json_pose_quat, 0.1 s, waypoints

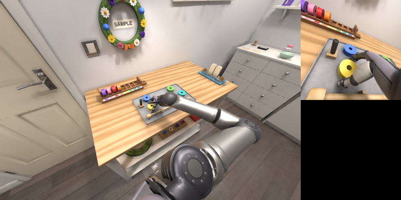R 369 -402 21, 28 26 -93, 69 -73 0, 67, tips 13 0 105, 20 79 105, 6 79 105, -8 34 55. Base. Head -50 45. Camera 101 -65 517, 45 -54 -71, -77 -64 0
{"arm": {"position": [0.369, -0.402, 0.021], "rotation": [0.070, -0.912, -0.362, -0.180], "gripper": 0.067, "thumb": [0.013, 0.000, 0.105], "index": [0.020, 0.079, 0.105], "middle": [0.006, 0.079, 0.105], "ring": [-0.008, 0.034, 0.055]}, "base": [0.000, 0.000, 0.000], "head": [-0.881, 0.792]}

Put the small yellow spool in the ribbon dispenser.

{"arm": {"position": [0.367, -0.403, 0.020], "rotation": [0.129, -0.870, -0.347, -0.326], "thumb": [0.013, -0.001, 0.105], "index": [0.020, 0.078, 0.105]}, "head": [-0.869, 0.787]}
